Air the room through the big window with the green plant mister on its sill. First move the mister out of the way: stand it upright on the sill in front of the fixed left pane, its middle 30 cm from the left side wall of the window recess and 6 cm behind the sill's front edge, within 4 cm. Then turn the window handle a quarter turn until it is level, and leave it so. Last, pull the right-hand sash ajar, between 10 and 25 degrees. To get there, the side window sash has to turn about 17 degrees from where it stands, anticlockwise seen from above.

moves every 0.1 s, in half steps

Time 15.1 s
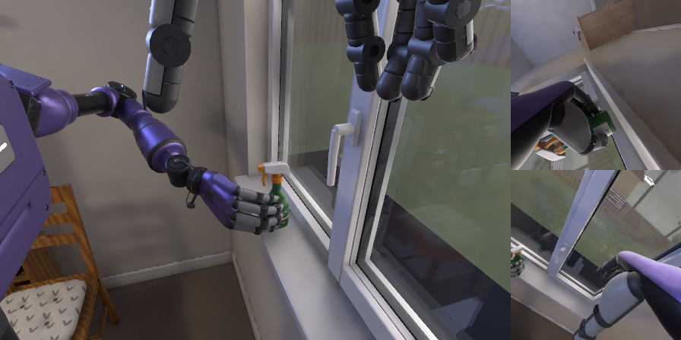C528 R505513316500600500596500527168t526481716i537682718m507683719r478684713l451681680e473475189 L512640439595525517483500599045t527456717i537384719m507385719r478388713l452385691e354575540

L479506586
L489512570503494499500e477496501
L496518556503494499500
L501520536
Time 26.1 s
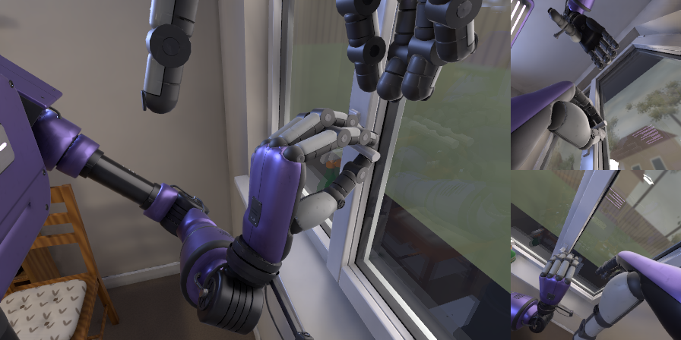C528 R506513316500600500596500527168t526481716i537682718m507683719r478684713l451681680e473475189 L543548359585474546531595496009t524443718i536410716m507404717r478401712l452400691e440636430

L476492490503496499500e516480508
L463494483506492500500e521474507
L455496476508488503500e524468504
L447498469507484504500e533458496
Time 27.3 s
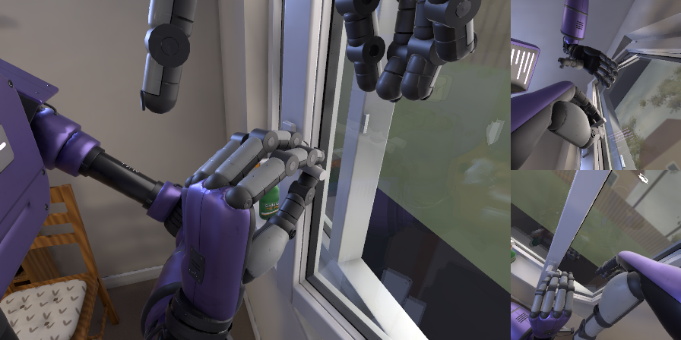C528 R505513316500600500596500527168t526481716i537682718m507683719r478684713l451681680e473474189 L519549345570472566527595512006t526437717i536407717m507402718r478399713l452400691e449626416

L494498498t502479493i500509497m500506498l500502500e501500504
hold
Lr500505498
L496500499498502499500t501484496i499506498m500505498r500504499
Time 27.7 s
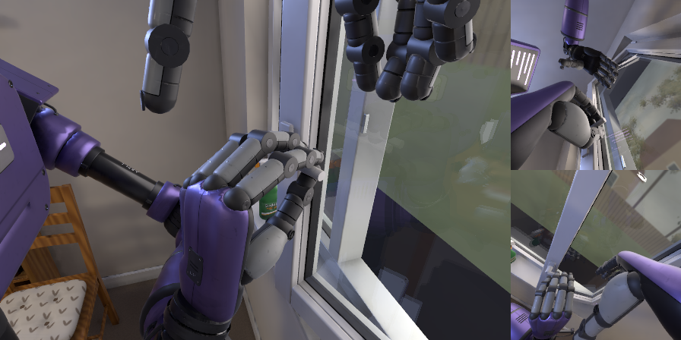C528 R505513316500600500596500527168t526481716i537682718m507683719r478684713l451681680e473475189 L518549345570472566527595513005t526436716i537408717m507403718r478399713l452402691e449626416

Lt500495498i500502499m500501499r500501500
Lt500501500i500499500m500499500r500499500l500498500
Lt500502500i500498500m500498500r500498500l500497500
Lt500503500i500497500m500497500r500497500l500496500
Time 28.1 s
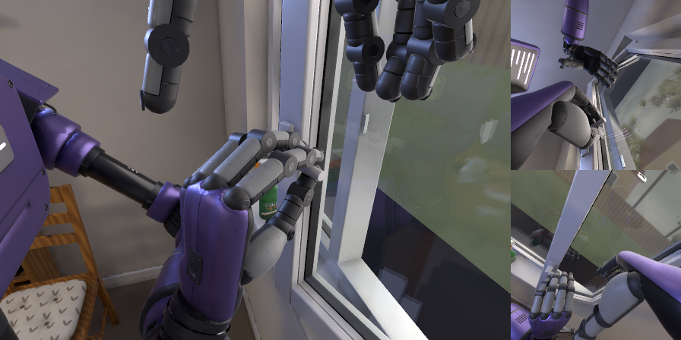C528 R505513316500600500596500527168t526481716i537682718m507683719r478684713l451681680e473475189 L518549345570472566527596512008t526438717i536405717m507401718r478397713l452400691e449626416

Lt500504500i500496500m500496500r501496500l500495500
Lt500508500i500488501m500491500r501493499l501489500
Lt501506501i500488502m500492501l500489500
Lm500494501r499497500l500491500
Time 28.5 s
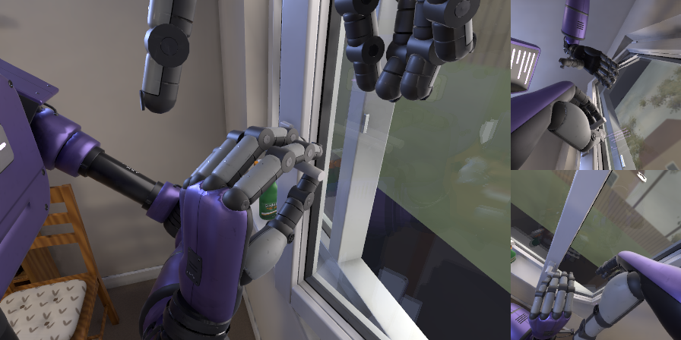C528 R505513316500600500596500527168t526481716i537682718m507683719r478684713l451681680e473475189 L518550345570472566527596512026t526445717i536394718m507392719r479390712l452389691e449626416

Li500497501
L494498498t500503500i500495500m500496500r500497500l500496500
L487502489t500506500i500493500m500494500r500494500l500494500
L475506479i500494500
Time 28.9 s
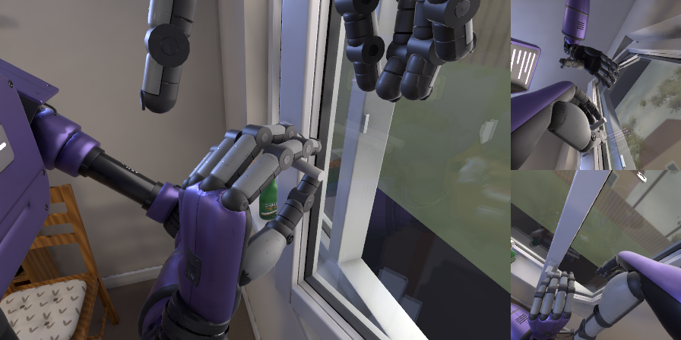C528 R505513316500600500596500527168t526481716i537682718m507683719r478684713l451681680e473475189 L517550344570472566527596511036t526449717i537387719m507387719r478386713l452382691e449626415

L461512466m500497500
L451516456r500499500e491510472
L448518453e481522464
L450516456e462544457
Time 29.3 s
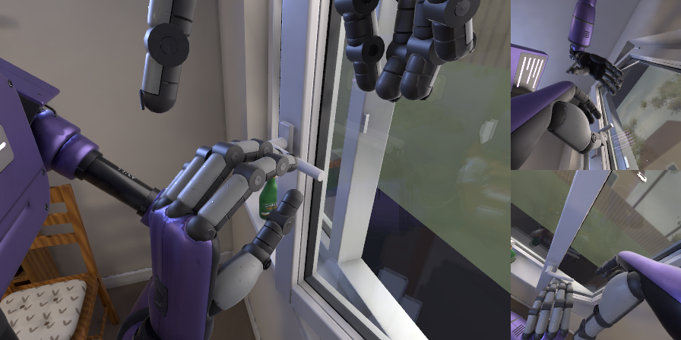C528 R505512316500600500596500527168t526481716i537682718m507683719r478684713l451681680e473474189 L508553335570472565528595512041t526452717i537384719m507384719r478383713l452380691e446630408

L460514463e465540467
L470510475
L485504489
L495500496
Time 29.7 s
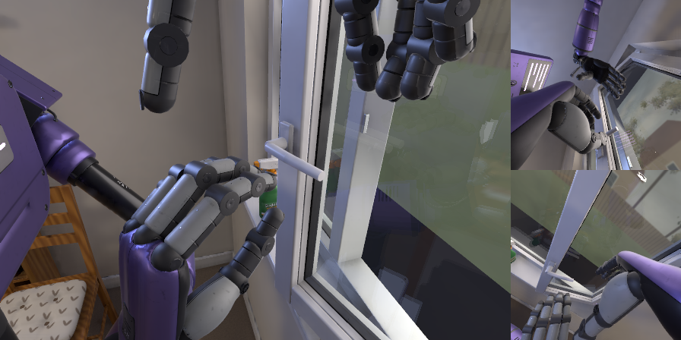C528 R505513316500600500596500527168t526481716i537682718m507683719r478684713l451681680e473475189 L502556330570472566527596511041t526452717i537384719m507384719r478383713l452380691e441635401

hold
hold
hold
hold
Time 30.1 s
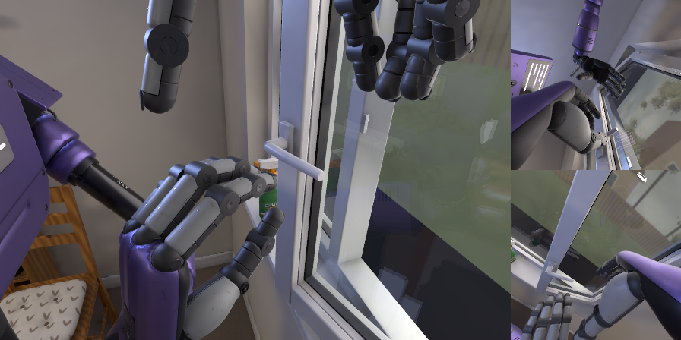C528 R505513316500600500596500527168t526481716i537682718m507683719r478684713l451681680e473475189 L502556330570472566527596511041t526452717i537384719m507384719r478383713l452380691e441635402

L496500499
hold
hold
L498498499
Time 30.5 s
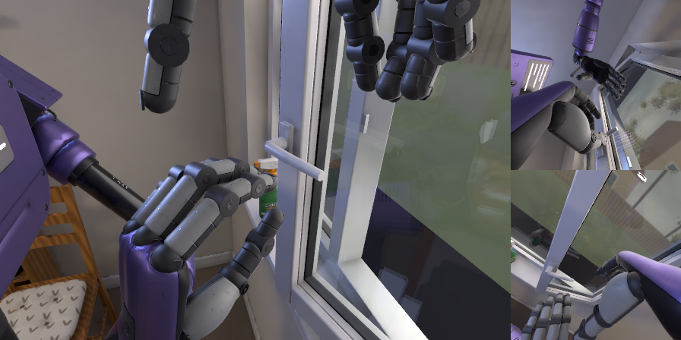C528 R505513316500600500596500527168t526481716i537682718m507683719r478684713l451681680e473475189 L502556330570472566527595511041t526452717i537384719m507384719r478383713l452380691e441635402

hold
hold
hold
hold
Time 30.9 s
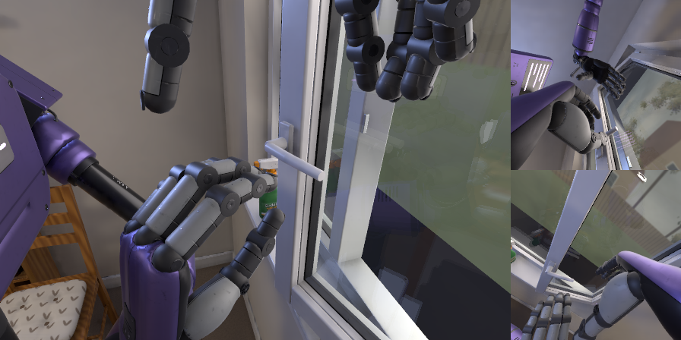C528 R505513316500600500596500527168t526481716i537682718m507683719r478684713l451681680e473475189 L502556330570472566527596511041t526452717i537384719m507384719r478383713l452380691e441635402

hold
hold
hold
hold
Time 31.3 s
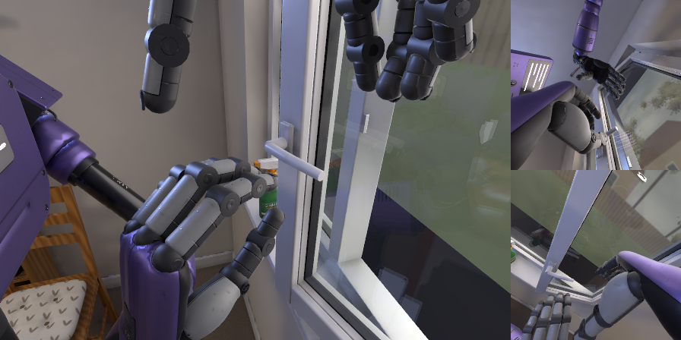C528 R505513316500600500596500527168t526481716i537682718m507683719r478684713l451681680e473475189 L502556330570472566527596511041t526452717i537384719m507384719r478383713l452380691e441635402

hold
hold
hold
hold
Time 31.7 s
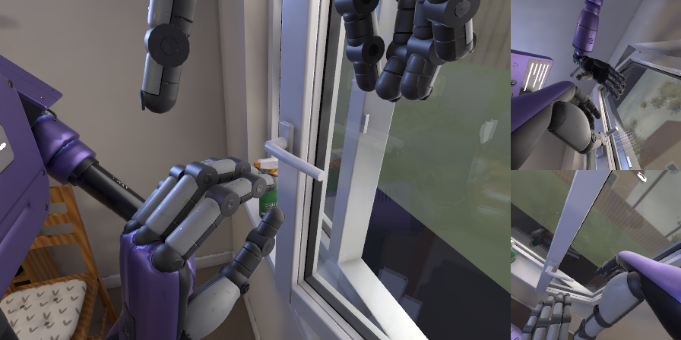C528 R505513316500600500596500527168t526481716i537682718m507683719r478684713l451681680e473475189 L502556330570472566527596511041t526452717i537384719m507384719r478383713l452380691e441635402

hold
hold
hold
hold
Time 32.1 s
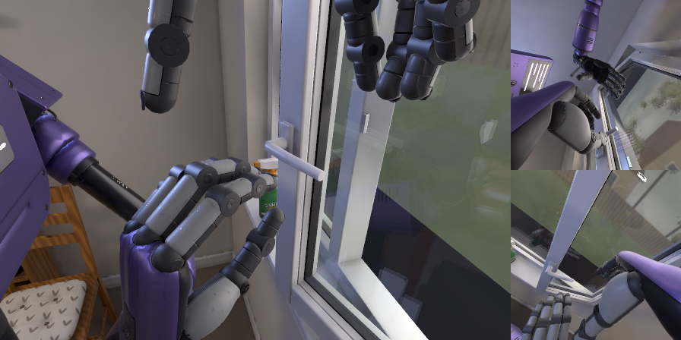C528 R505513316500600500596500527168t526481716i537682718m507683719r478684713l451681680e473475189 L502556330570472566527596511041t526452717i537384719m507384719r478383713l452380691e441635402

done
